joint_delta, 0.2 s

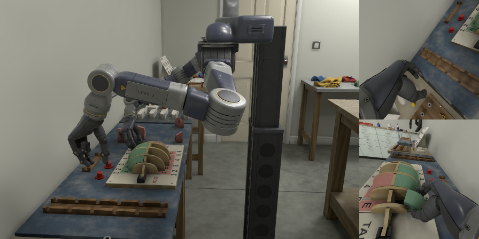R joints 48 62 -106 66 127 -61 -61, 430 -115 32, -42 28 -87, 37 92 12, 42, tips 15 18 125, 24 75 125, 6 75 126, -10 42 58, -22 41 52. L joints 88 74 -75 89 82 -83 -22, 413 460 202, -24 8 -97, -91 33 26, 40, tips 15 -19 125, 24 -74 126, 6 -74 126, -10 -40 66, -21 -39 60. Torso joints 681. Base. Camera 114 1268 553, 8 -96 -27, -100 -8 -1

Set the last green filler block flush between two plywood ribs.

R512509507512509536547504t500498500i500502500m500503500r500499505l501499504 L500500500500500500500499t500500500i500500500m500500500r500500500l500500500 B500500500
